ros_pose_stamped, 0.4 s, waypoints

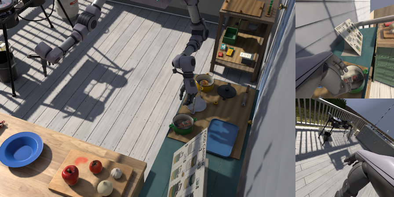R 576 -419 260, 12 -3 -99, -84 -53 -9, 96, tips 15 -12 123, 26 105 124, 5 106 125, -16 106 122, -40 102 103. L 391 382 171, 24 -20 -95, -63 -78 1, 29, tips 15 -25 124, 22 -69 125, 5 -69 125, -11 -40 66, -27 -37 59. Base. Camera 1659 739 1500, -64 -29 -71, -42 91 1
right_pose: {position: {x: 0.5760, y: -0.4193, z: 0.2600}, orientation: {x: -0.872, y: 0.485, z: -0.062, w: 0.016}}
right_gripper: {position: 0.0960}
right_thumb: {thumb_x: 0.0150, thumb_y: -0.0120, thumb_z: 0.1231}
right_index: {index_x: 0.0259, index_y: 0.1054, index_z: 0.1244}
right_middle: {middle_x: 0.0050, middle_y: 0.1063, middle_z: 0.1253}
right_ring: {ring_x: -0.0161, ring_y: 0.1062, ring_z: 0.1217}
right_little: {little_x: -0.0397, little_y: 0.1020, little_z: 0.1032}
left_pose: {position: {x: 0.3912, y: 0.3821, z: 0.1710}, orientation: {x: 0.931, y: -0.330, z: 0.146, w: 0.056}}
left_gripper: {position: 0.0287}
left_thumb: {thumb_x: 0.0151, thumb_y: -0.0249, thumb_z: 0.1240}
left_index: {index_x: 0.0224, index_y: -0.0687, index_z: 0.1251}
left_middle: {middle_x: 0.0050, middle_y: -0.0686, middle_z: 0.1250}
left_ring: {ring_x: -0.0113, ring_y: -0.0400, ring_z: 0.0660}
left_little: {little_x: -0.0270, little_y: -0.0375, little_z: 0.0595}
base: {forward: 0.0000, left: 0.0000, turn_left: 0.000}

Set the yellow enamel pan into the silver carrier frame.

right_pose: {position: {x: 0.5764, y: -0.4195, z: 0.2604}, orientation: {x: -0.872, y: 0.485, z: -0.063, w: 0.017}}
left_pose: {position: {x: 0.3915, y: 0.3815, z: 0.1707}, orientation: {x: 0.932, y: -0.327, z: 0.149, w: 0.051}}
left_gripper: {position: 0.0297}
left_thumb: {thumb_x: 0.0151, thumb_y: -0.0247, thumb_z: 0.1239}
left_index: {index_x: 0.0226, index_y: -0.0693, index_z: 0.1251}
left_middle: {middle_x: 0.0050, middle_y: -0.0681, middle_z: 0.1250}
left_ring: {ring_x: -0.0115, ring_y: -0.0396, ring_z: 0.0653}
left_little: {little_x: -0.0273, little_y: -0.0373, little_z: 0.0591}
base: {forward: -0.0176, left: -0.0960, turn_left: 0.183}
